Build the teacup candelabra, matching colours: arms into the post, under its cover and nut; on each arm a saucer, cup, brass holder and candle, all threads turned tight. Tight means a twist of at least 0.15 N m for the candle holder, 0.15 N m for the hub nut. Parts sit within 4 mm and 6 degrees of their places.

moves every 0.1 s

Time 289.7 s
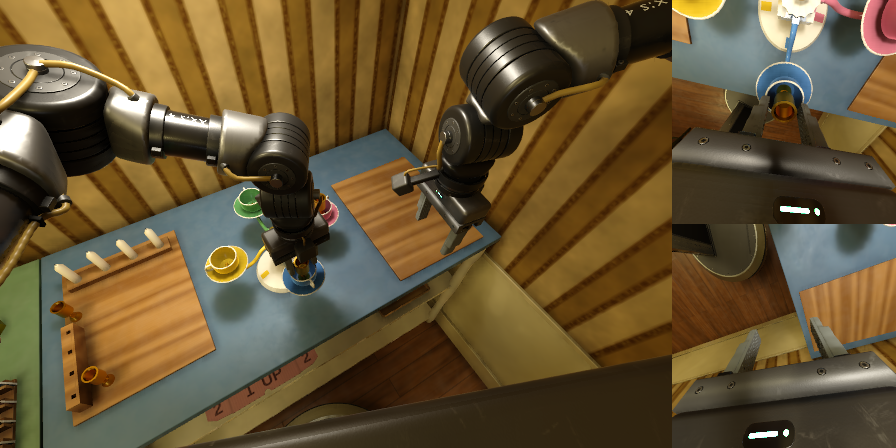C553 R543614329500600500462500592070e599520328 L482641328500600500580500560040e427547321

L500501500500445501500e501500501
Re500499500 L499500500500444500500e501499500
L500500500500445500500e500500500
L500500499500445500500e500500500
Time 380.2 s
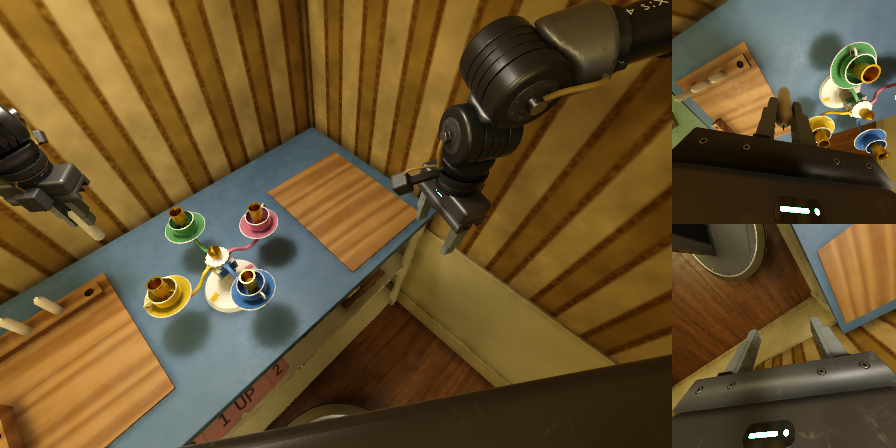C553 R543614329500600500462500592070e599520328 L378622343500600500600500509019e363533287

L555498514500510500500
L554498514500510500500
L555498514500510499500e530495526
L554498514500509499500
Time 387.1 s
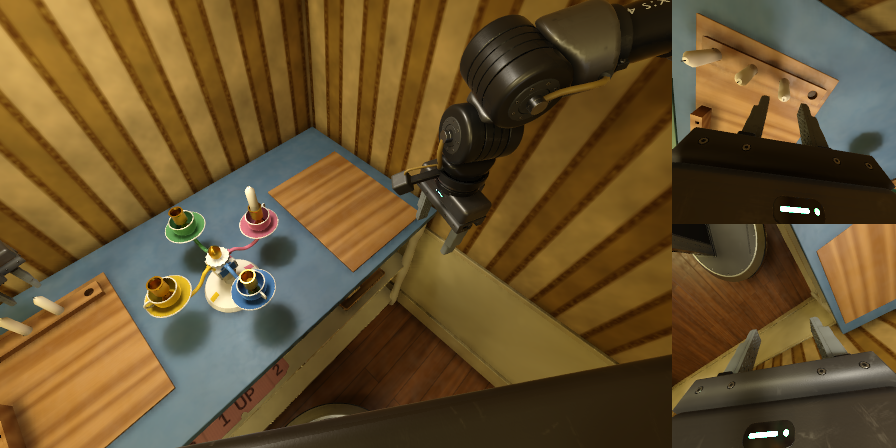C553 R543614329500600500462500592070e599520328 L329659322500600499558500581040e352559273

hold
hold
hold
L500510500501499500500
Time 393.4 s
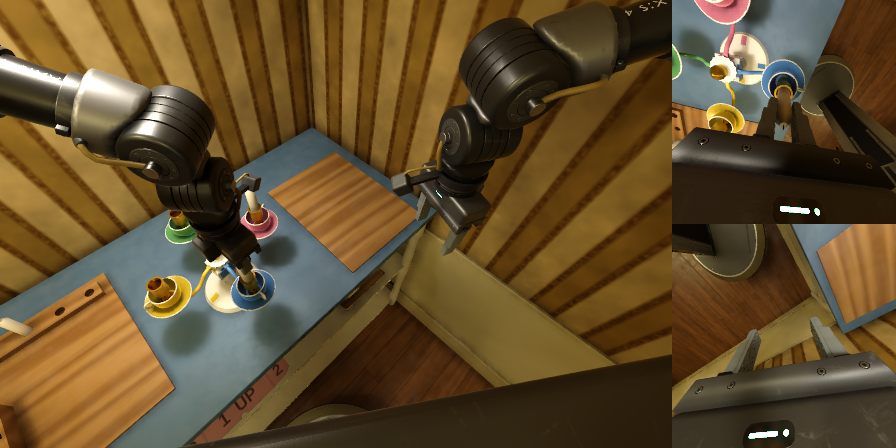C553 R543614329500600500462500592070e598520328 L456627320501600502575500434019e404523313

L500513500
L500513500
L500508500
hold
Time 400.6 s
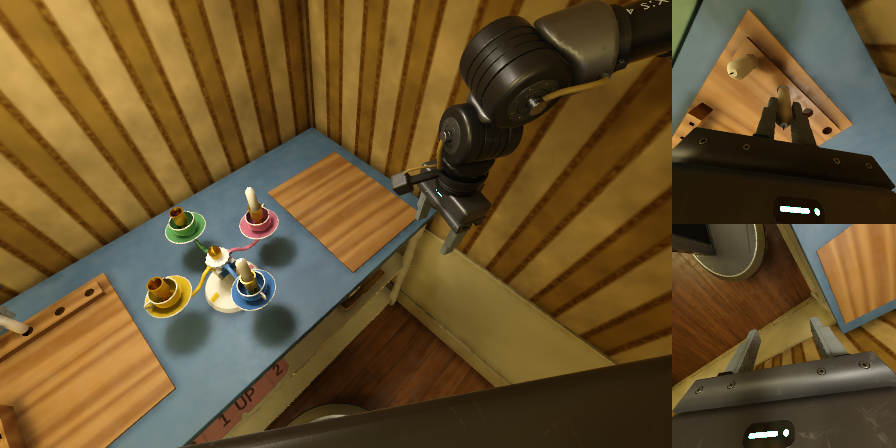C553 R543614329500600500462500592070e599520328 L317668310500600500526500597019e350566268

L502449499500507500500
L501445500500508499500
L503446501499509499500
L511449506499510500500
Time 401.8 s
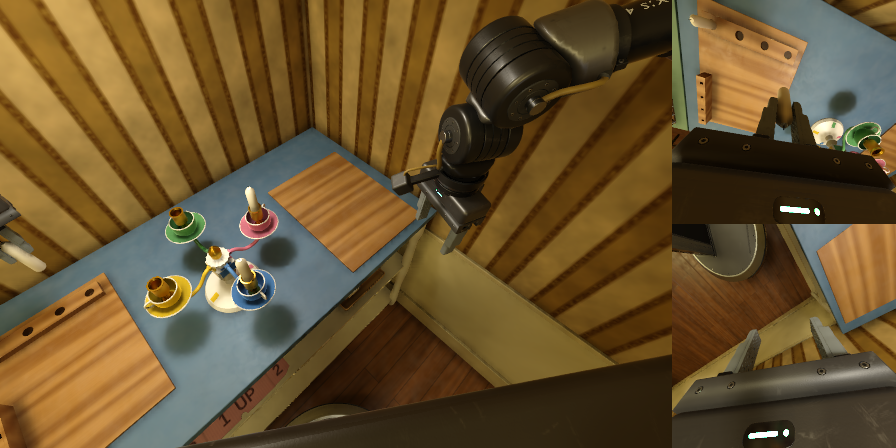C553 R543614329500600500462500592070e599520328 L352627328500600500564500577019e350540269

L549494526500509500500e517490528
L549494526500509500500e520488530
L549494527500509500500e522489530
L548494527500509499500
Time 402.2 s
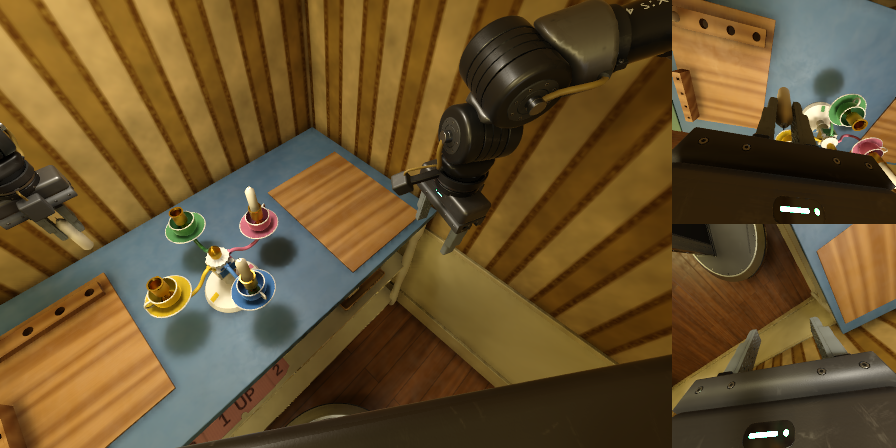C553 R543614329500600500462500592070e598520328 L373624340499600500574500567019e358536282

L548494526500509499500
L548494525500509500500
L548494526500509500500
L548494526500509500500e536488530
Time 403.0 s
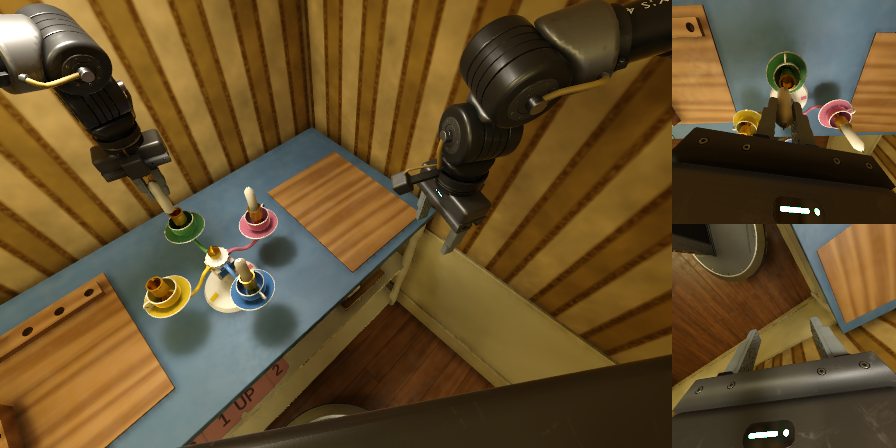C553 R543614329500600500462500592070e598520328 L409620359500600500588500548019e384530305

L505499503500501500500
hold
hold
hold
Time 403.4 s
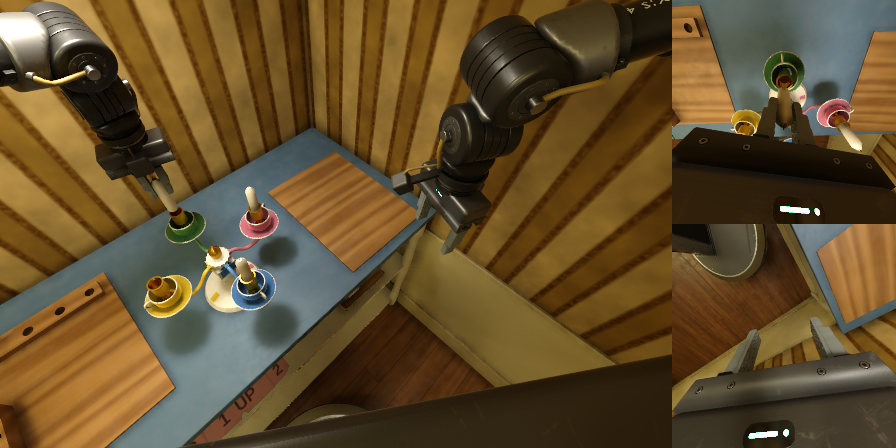C553 R543614329500600500462500592070e599520328 L410620359500600500588500548019e386530306

hold
L497507504501500501500
L494515507502500501500
L495517506
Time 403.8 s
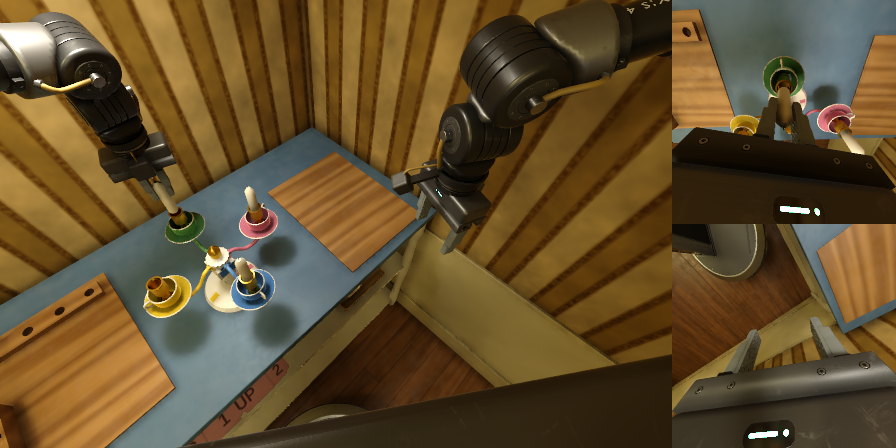C553 R543614329500600500462500592070e598520328 L408624361499600502588500548019e386532307

L498514503
L500513500
L501512500
L500513500
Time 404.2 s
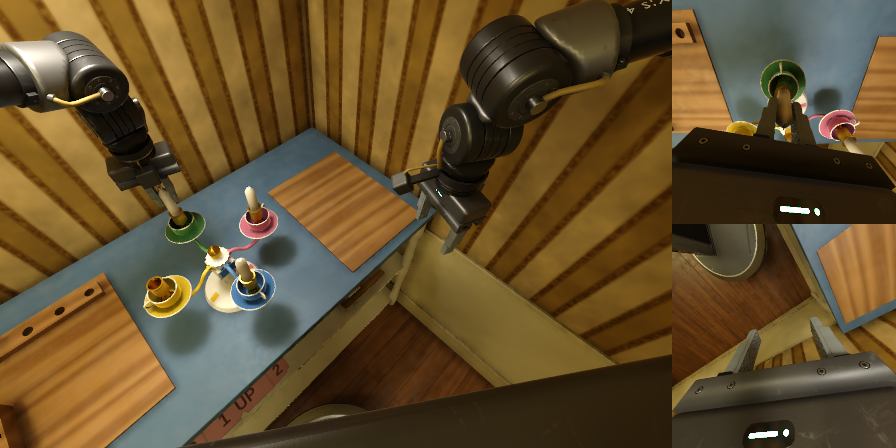C553 R543614329500600500462500592070e598520328 L408629361499600502588500548019e386536308

L500513500
L500508500
L500503500
hold
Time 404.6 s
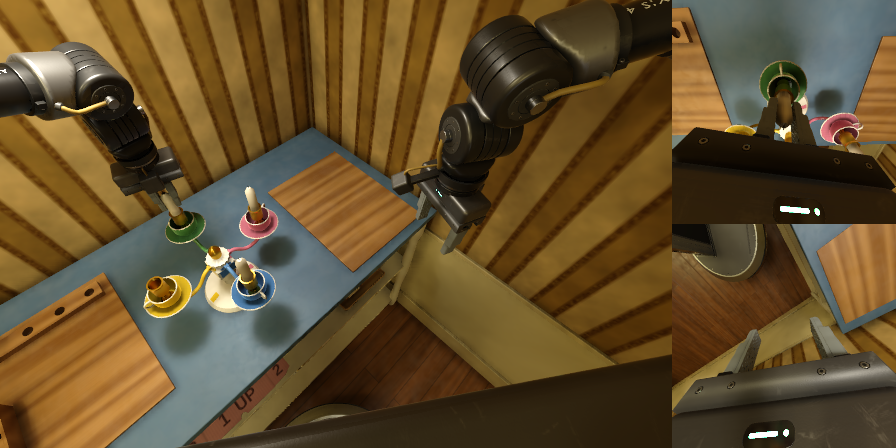C553 R543614329500600500462500592070e599520328 L408632361499600502588500548019e387538308

hold
L500500500500500500515
hold
hold
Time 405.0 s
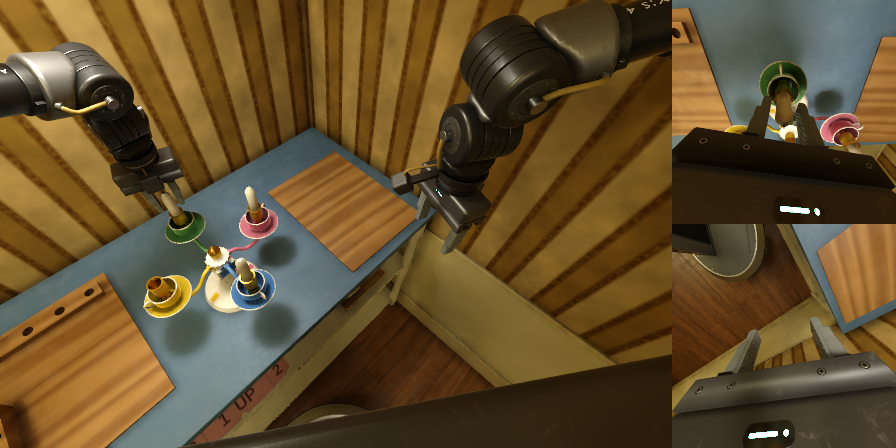C553 R543614329500600500462500592070e599520328 L408632361499600502588500548034e387538308

hold
L500491499
L500475500
L498462499500499500500
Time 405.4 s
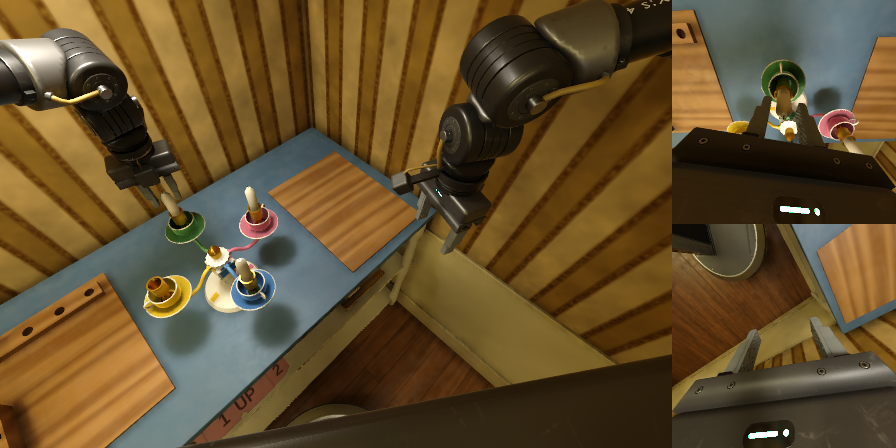C553 R543614329500600500462500592070e599520328 L408626361499600502588500548034e386536307

L496456497500497500500
L485464490500495500506
L469479480500493500500
L457492473499491500500e466491472
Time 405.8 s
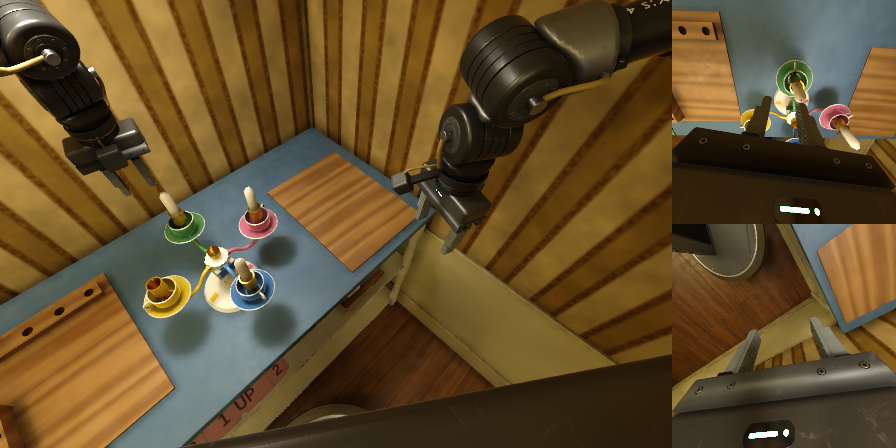C553 R543614329500600500462500592070e598520328 L399613356499600502583500555040e379527301

L452498471499490500500
L452499470500490500500
L455500471500491500500
L455499471500491500500
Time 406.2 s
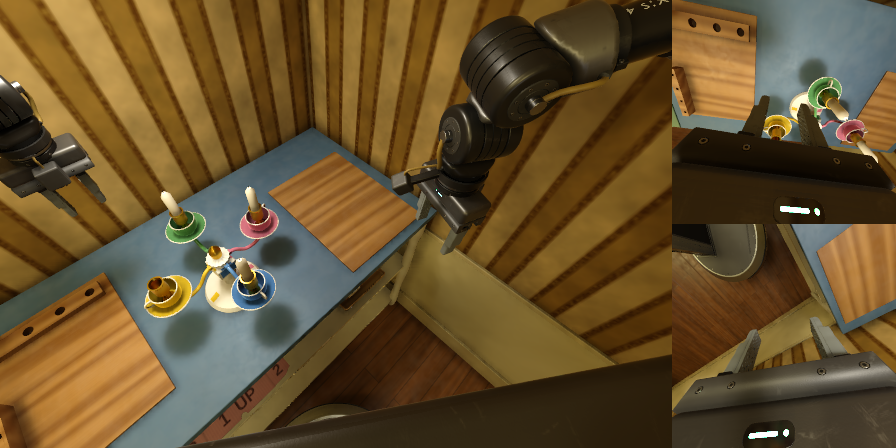C553 R543614329500600500462500592070e599520328 L379613344499600502575500566040e365527288

L454500471499491500500
L454500471499492500500
L453500471500491500500
L454500471500491500500e480502467
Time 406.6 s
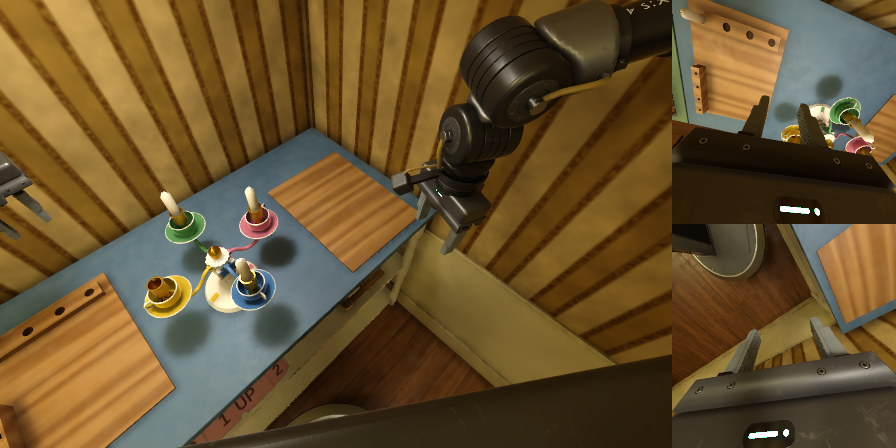C553 R543614329500600500462500592070e599520328 L360613331499600501565500576040e354529274

L453500471500491500500e483502469
L455500471500491500500e486503473
R501500500 L455500471500491500500
L455500472500491500500
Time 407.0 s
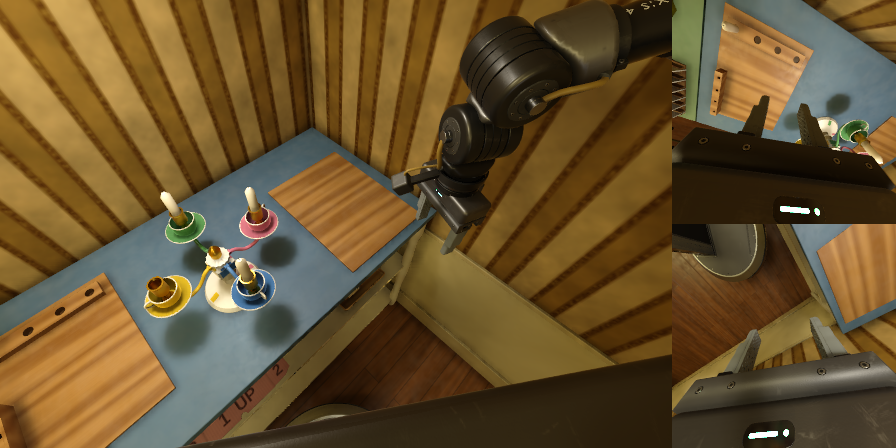C553 R543614329500600500462500592070e598520328 L340613319500600501555499584040e347530261

L453500471499491500500
L454501471499491500500
L455503471500491500500
L456509472500490501500
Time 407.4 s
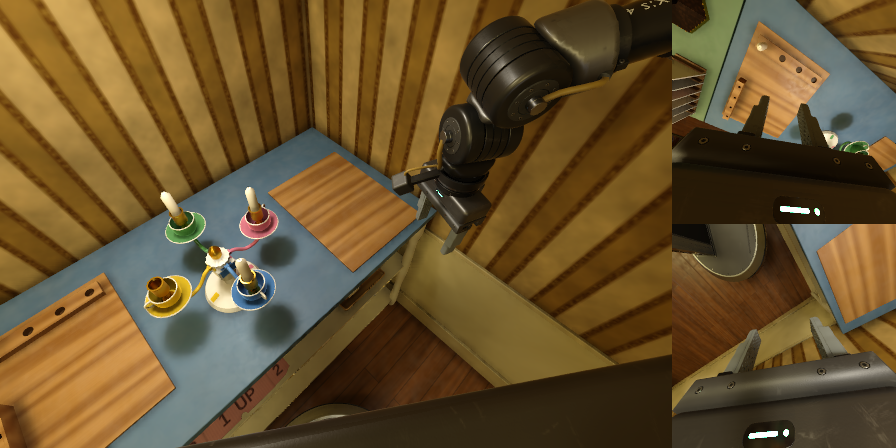C553 R543614329500600500462500592070e599520328 L320614307500600501543499590040e344533253

L458517474500489501500
L463527477499488500500
L471538482499488500500
L481546490500489501500
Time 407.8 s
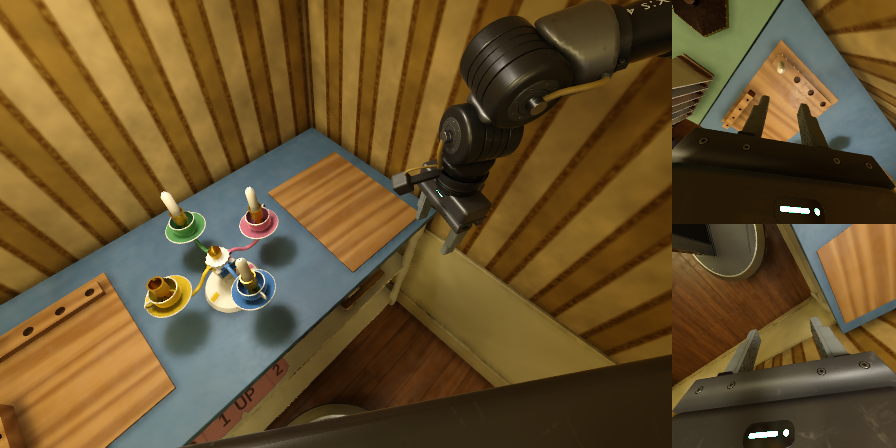C553 R543614329500600500462500592070e599520328 L306627298500600500527500596040e343540252

L490551495500490501500
L496553497500490500500
L500554499500490500500e503535511
L500549500500492500500e505533511
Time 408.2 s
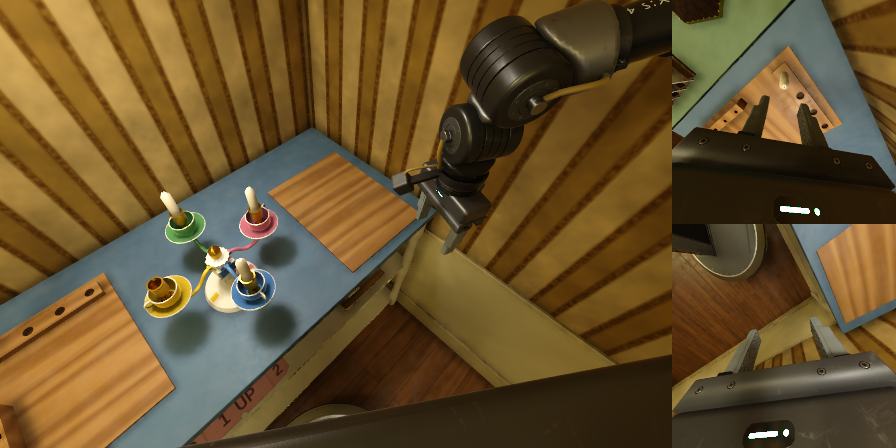C553 R543614329500600500462500592070e599520328 L304650297500600499513501599040e344552257

L500541501501494500500e505526510
L501528501501495501500
L501512500
hold
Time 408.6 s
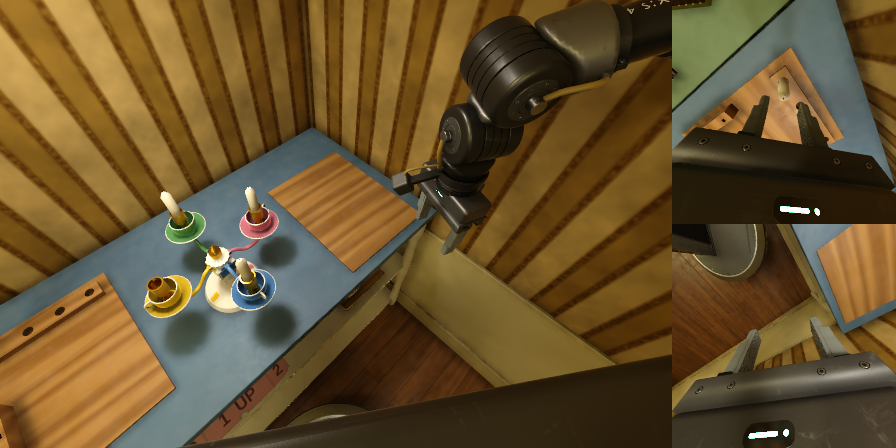C553 R543614329500600500462500592070e599520328 L304660297500600500507500600040e345561260

hold
hold
hold
L500510500
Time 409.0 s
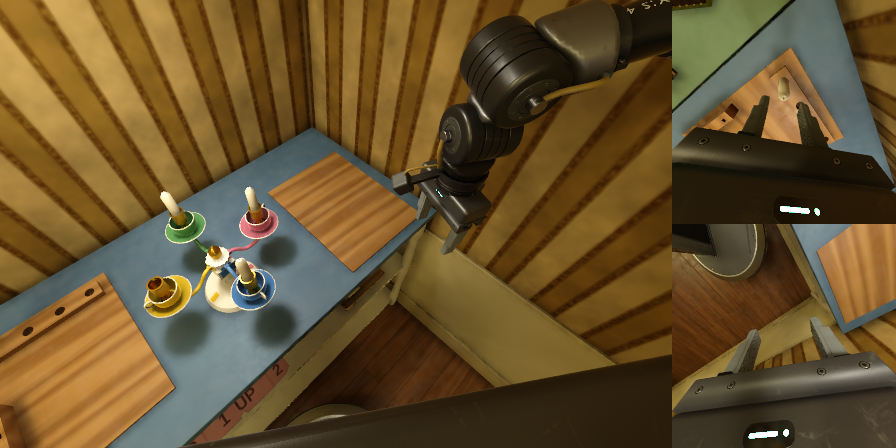C553 R543614329500600500462500592070e599520328 L304660297500600500507500600040e345560259

L500520500
L500526500
L500525501
L500524500
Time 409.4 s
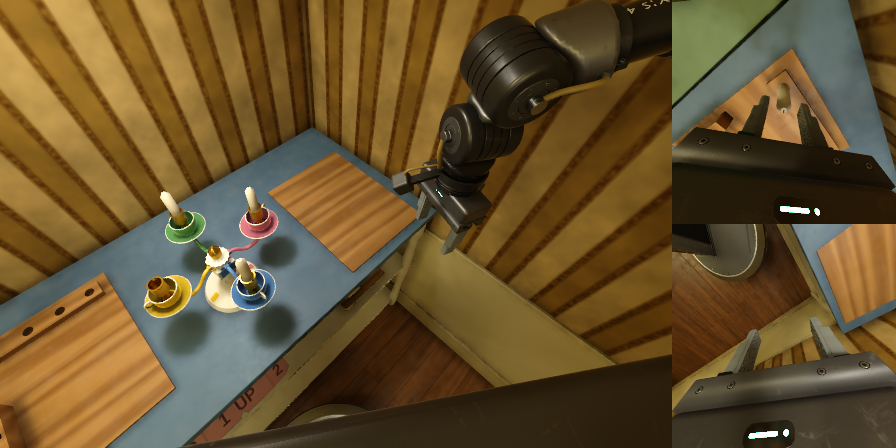C553 R543614329500600500462500592070e599520328 L304670297500600500507500600040e348568263

L500522500500500500500
L501516500
L501510500
L500504500500500500500
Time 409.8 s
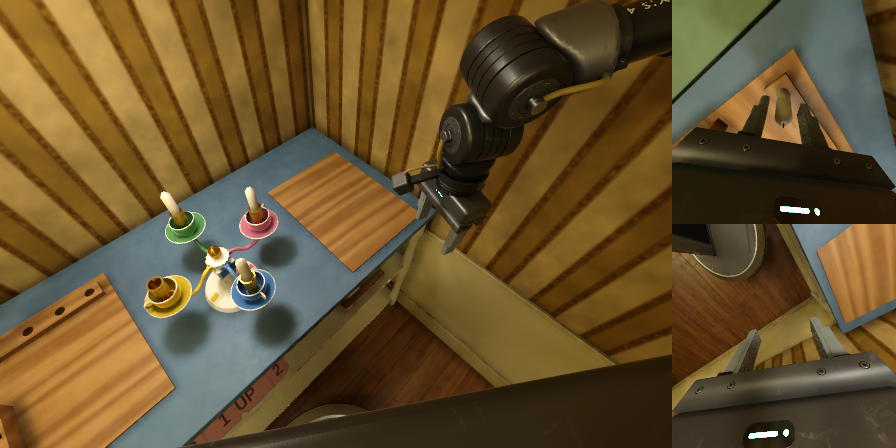C553 R543614329500600500462500592070e599520328 L304677297500600500507500600040e351575266

hold
L500500500
L500500500500500500460
hold
hold
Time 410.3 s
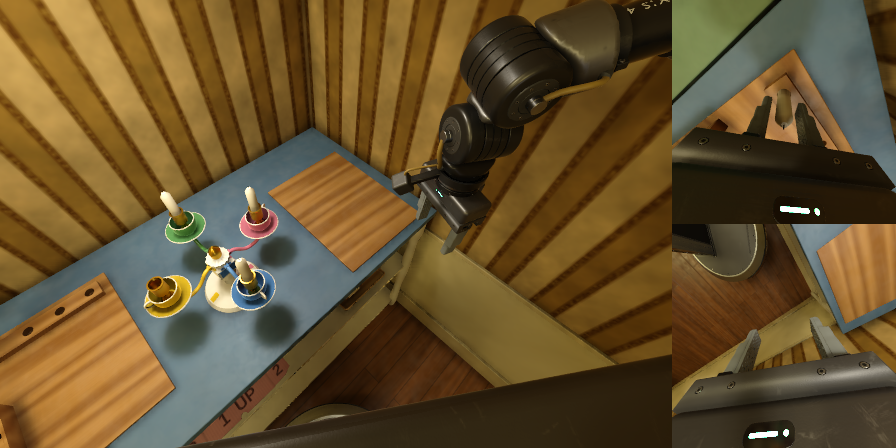C553 R543614329500600500462500592070e599520328 L304677297500600500507500600026e352575267

hold
hold
hold
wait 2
L500484500
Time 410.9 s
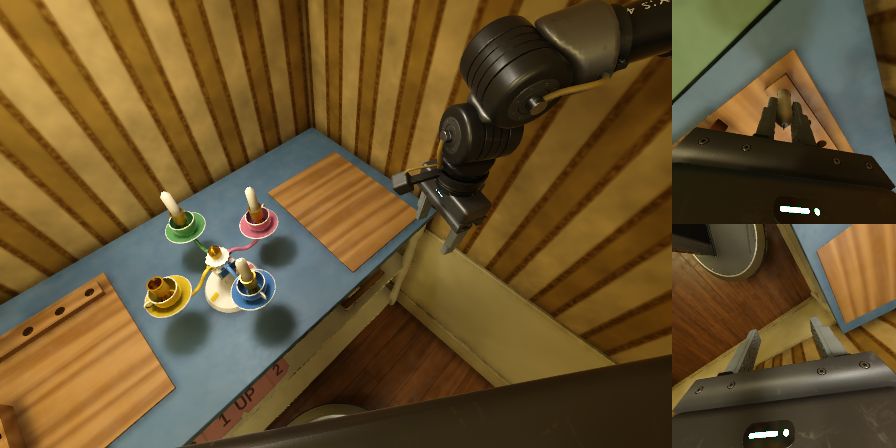C553 R543614329500600500462500592070e599520328 L304676297500600500507500600019e352575267

L500467500500502500500
R500500499 L500454499500507500500
L501448499500513500500
L502445499500516500500
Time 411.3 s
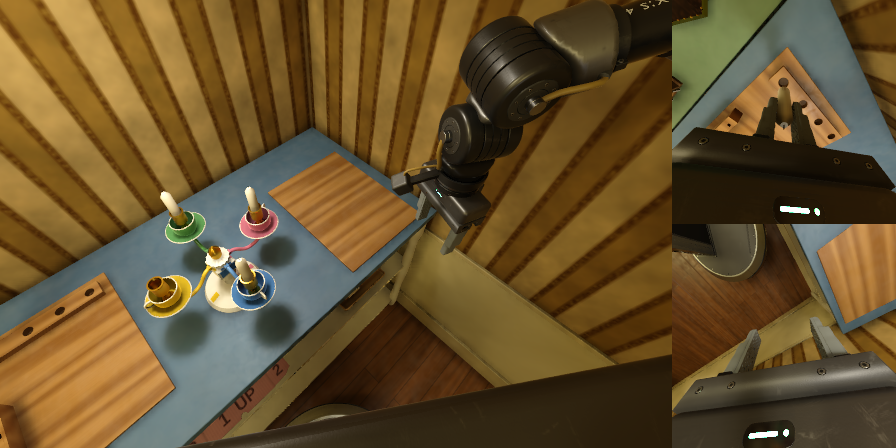C553 R543614329500600500462500592070e598520328 L304656298500600500520500598019e345560260

L504444500500517499500
L514448502499519499500
L525453504499521500500
L537462507500521500500
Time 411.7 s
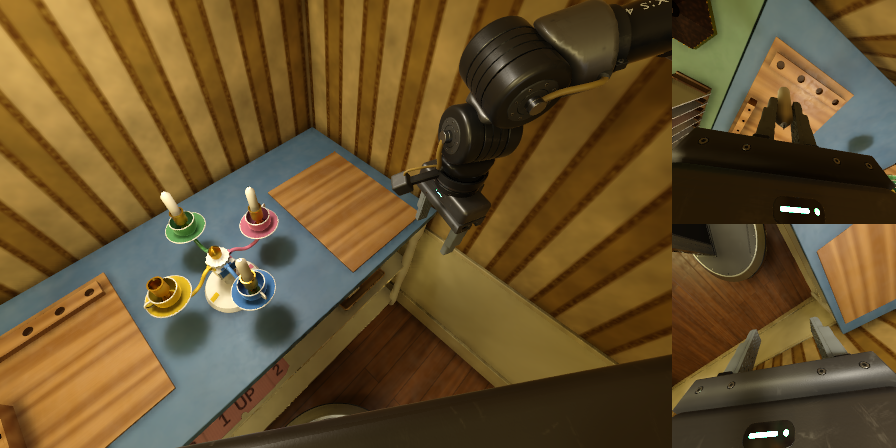C553 R543614329500600500462500592070e599520328 L312635299499600500547500588019e342547250

L546472508500520499500
L552482508499519499500
L555489509499519499500
L557493510500518499500
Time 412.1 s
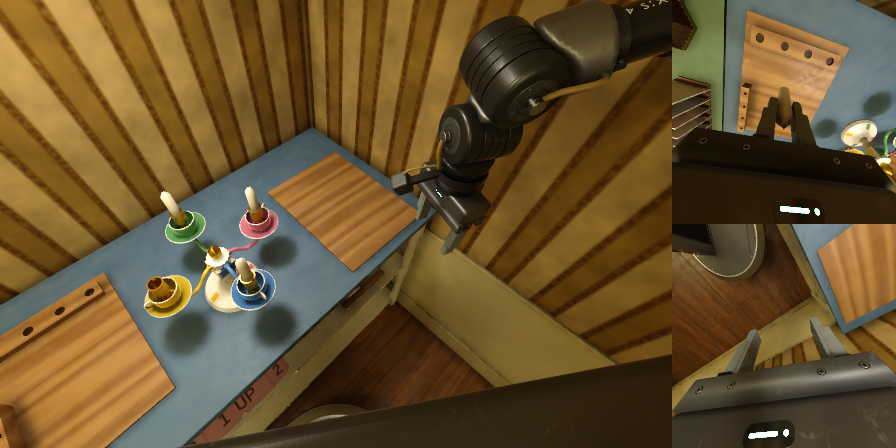C553 R543614329500600500462500592070e598520328 L333628302499600500570500571019e341543244

L557494511500517499500e502492507
L557494510500517499500e504491514
L558494510499517500500
L558495509499517499500
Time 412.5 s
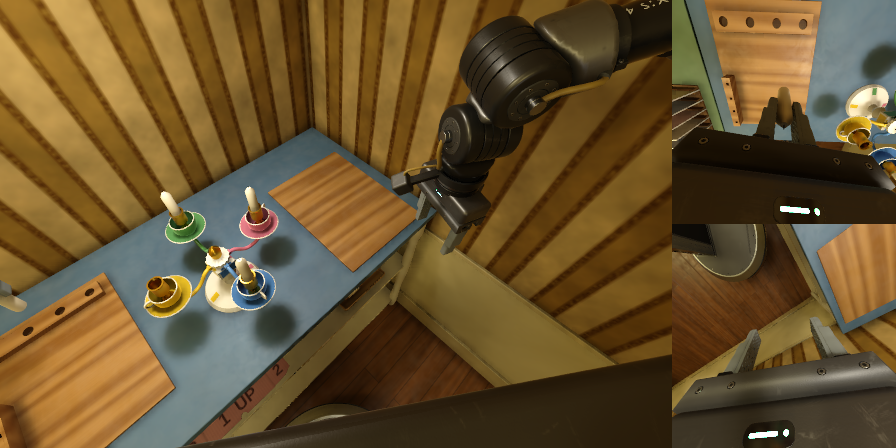C553 R543614329500600500462500592070e598520328 L357625306499600500586501552019e342540249

L557495510500516499500e508490525
L557495510500516499500e511488530
L558495510499517499500e515484536
L557495509499517499500e519481538
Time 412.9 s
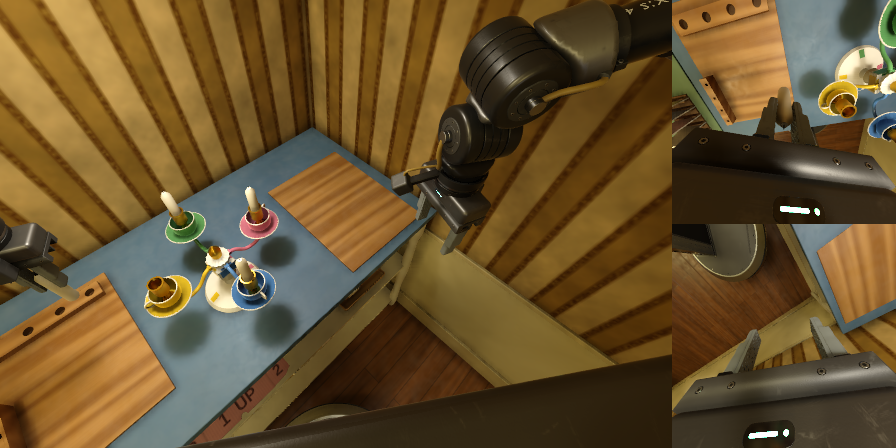C553 R543614329500600500462500592070e599520328 L380623310499600500596501529019e347535262

L556494509500517499500e521484538
L556494509500516499500e525487540
L555495509499516499500
L547496507499514500500
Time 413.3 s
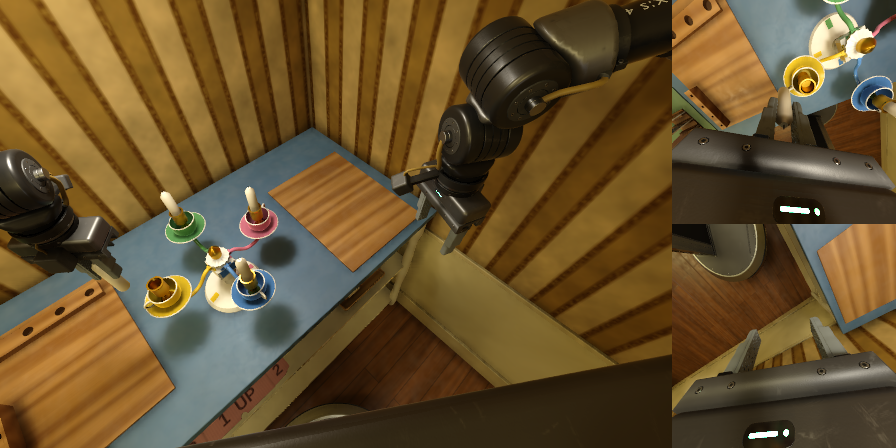C553 R543614329500600500462500592070e598520328 L403620313499600499600501505019e357529279

L537496506500511499500
L521498503500506499500
L508499501
hold
